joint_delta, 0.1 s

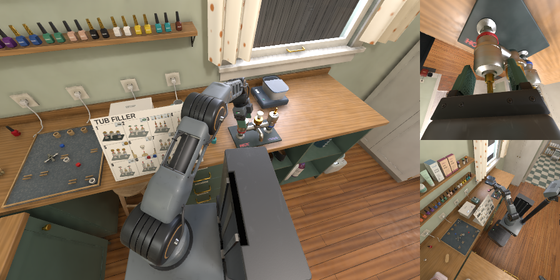R joints 120 56 60 -22 66 -80, -291 -486 137, -29 18 -94, -51 -86 0, 64. Torso joints 579. Base. Head -95 52. Camera -67 91 739, -5 -61 -79, -100 9 0

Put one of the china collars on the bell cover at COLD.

R500487496503516493500 B500500500 E501500
